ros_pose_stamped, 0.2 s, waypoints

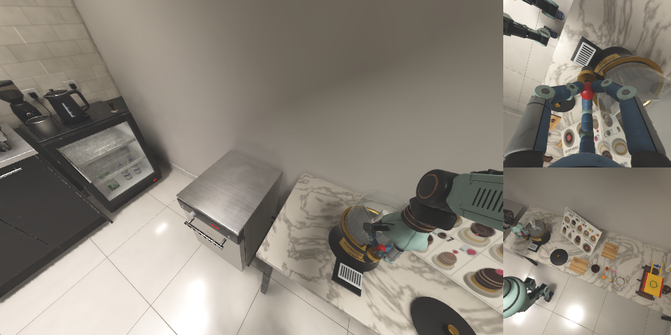R 403 38 248, 0 0 -100, 100 0 0, 14, tips 0 -14 144, 13 8 145, -13 8 145. Base. Camera 44 253 744, 63 38 -68, 52 -86 0
pose: {position: {x: 0.4035, y: 0.0380, z: 0.2481}, orientation: {x: -0.707, y: -0.708, z: 0.001, w: 0.001}}
gripper: {position: 0.0135}
thumb: {thumb_x: 0.0000, thumb_y: -0.0139, thumb_z: 0.1441}
index: {index_x: 0.0129, index_y: 0.0083, index_z: 0.1454}
middle: {middle_x: -0.0130, middle_y: 0.0077, middle_z: 0.1454}
base: {forward: 0.0000, left: 0.0000, turn_left: 0.000}

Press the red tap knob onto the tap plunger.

pose: {position: {x: 0.4033, y: 0.0379, z: 0.2490}, orientation: {x: -0.707, y: -0.708, z: 0.003, w: 0.002}}
gripper: {position: 0.0418}
thumb: {thumb_x: 0.0000, thumb_y: 0.0175, thumb_z: 0.1216}
index: {index_x: -0.0266, index_y: -0.0153, index_z: 0.1059}
middle: {middle_x: 0.0264, middle_y: -0.0154, middle_z: 0.1057}
base: {forward: -0.0001, left: 0.0000, turn_left: 0.000}
